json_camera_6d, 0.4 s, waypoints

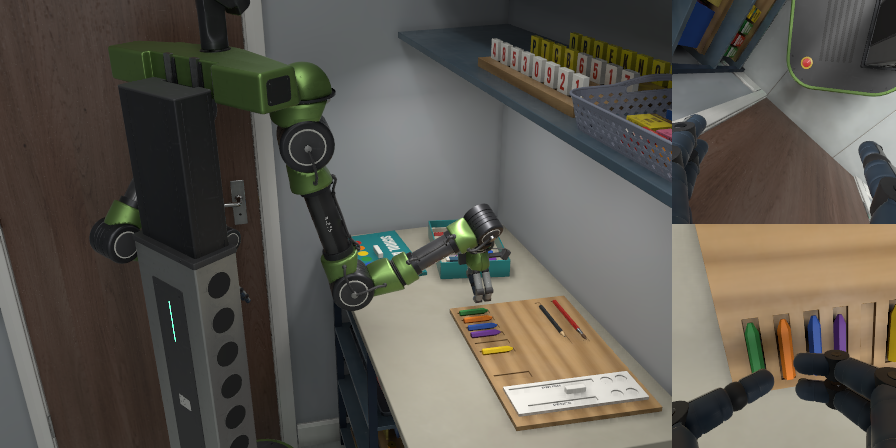R 365 190 1827, 11 94 31, 11 30 -95, 15, tips 0 -16 129, 12 16 131, -12 16 131. L -325 260 2121, 19 82 53, -67 51 -54, 126, tips 0 75 145, 12 -74 147, -12 -74 147. Base. Camera 1857, -4 -91 -41
{"right": {"position": [0.365, 0.190, 1.827], "rotation": [0.987, -0.140, 0.075, 0.114, 0.297, -0.948], "gripper": 0.015, "thumb": [0.000, -0.016, 0.129], "index": [0.012, 0.016, 0.131], "middle": [-0.012, 0.016, 0.131]}, "left": {"position": [-0.325, 0.260, 2.121], "rotation": [0.717, 0.256, -0.649, -0.671, 0.505, -0.542], "gripper": 0.126, "thumb": [0.000, 0.075, 0.145], "index": [0.012, -0.074, 0.147], "middle": [-0.012, -0.074, 0.147]}, "base": [0.000, 0.000, 0.000]}

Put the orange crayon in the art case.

{"right": {"position": [0.365, 0.205, 1.811], "rotation": [0.987, -0.139, 0.082, 0.119, 0.279, -0.953], "gripper": 0.015, "thumb": [0.000, -0.016, 0.129], "index": [0.012, 0.016, 0.131], "middle": [-0.012, 0.016, 0.131]}, "left": {"position": [-0.325, 0.260, 2.121], "rotation": [0.717, 0.257, -0.648, -0.672, 0.505, -0.542], "gripper": 0.126, "thumb": [0.000, 0.075, 0.145], "index": [0.012, -0.074, 0.147], "middle": [-0.012, -0.074, 0.147]}, "base": [0.000, 0.000, 0.000]}
